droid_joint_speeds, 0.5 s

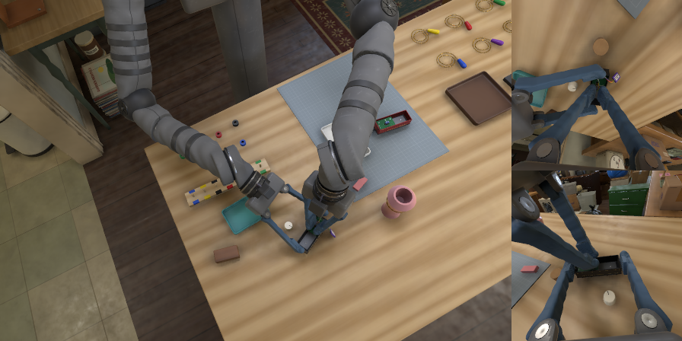R joints 27 23 -36 90 -157 39 -10, 692 -70 39, 76 50 -41, 55 -83 0, 93. L joints 71 -2 -69 45 -143 90 137, 691 -56 53, 16 -21 -97, 86 52 3, 4. Camera 857 -193 858, -40 6 -91, 36 93 -9

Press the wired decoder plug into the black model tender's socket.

[0.00, 0.00, 0.00, 0.00, 0.00, 0.00, 0.00, 0.32, 0.00, 0.00, 0.00, 0.01, 0.00, 0.00, 0.00, 1.00]
